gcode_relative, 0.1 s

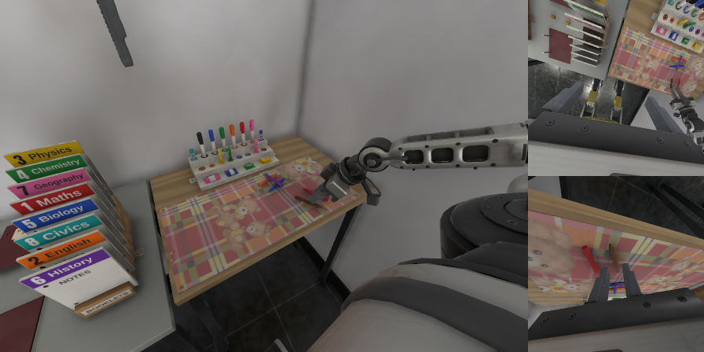R 350 -409 44, 46 20 -86, -41 91 0, 24. L 433 -11 420, 0 0 -100, 0 -100 0, 110. Base. Head -36 40. Camera 109 -49 459, 62 -45 -64, -58 -81 0

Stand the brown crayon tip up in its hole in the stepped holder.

T1 G91 G1 X-0.2 Y0.3 Z-7.0 A0.0 B0.0 C-0.3 S23.7
